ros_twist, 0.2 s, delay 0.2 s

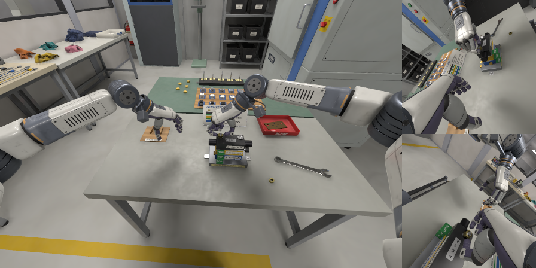R 560 -99 122, -1 0 -100, 2 100 0, 15, tips 17 26 107, 17 68 108, 7 43 74, -10 40 66, -21 39 60. L 577 102 129, 0 0 -100, -49 87 0, 71, tips 15 -4 125, 21 -89 126, 4 -89 126, -12 -90 122, -28 -92 108. Base. Head -2 43. Camera 133 -4 533, 73 -3 -68, -4 -100 0

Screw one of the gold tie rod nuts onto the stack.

right_twist: {linear: {x: -0.006, y: 0.003, z: 0.001}, angular: {x: 0.02, y: 0.00, z: 2.10}}
right_gripper: {position: 0.015}
right_thumb: {thumb_x: 0.000, thumb_y: 0.000, thumb_z: 0.000}
right_index: {index_x: 0.000, index_y: 0.000, index_z: 0.000}
right_middle: {middle_x: 0.000, middle_y: 0.000, middle_z: 0.000}
right_ring: {ring_x: 0.000, ring_y: 0.000, ring_z: 0.000}
right_little: {little_x: 0.000, little_y: 0.000, little_z: 0.000}
left_twist: {linear: {x: 0.000, y: 0.000, z: 0.000}, angular: {x: 0.00, y: 0.00, z: 0.00}}
left_gripper: {position: 0.071}
left_thumb: {thumb_x: 0.000, thumb_y: 0.000, thumb_z: 0.000}
left_index: {index_x: 0.000, index_y: 0.000, index_z: 0.000}
left_middle: {middle_x: 0.000, middle_y: 0.000, middle_z: 0.000}
left_ring: {ring_x: 0.000, ring_y: 0.000, ring_z: 0.000}
left_little: {little_x: 0.000, little_y: 0.000, little_z: 0.000}
cmd_vel: {linear: {x: 0.000, y: 0.000}, angular: {z: 0.00}}
head: {pan: 0.00, tilt: 0.00}
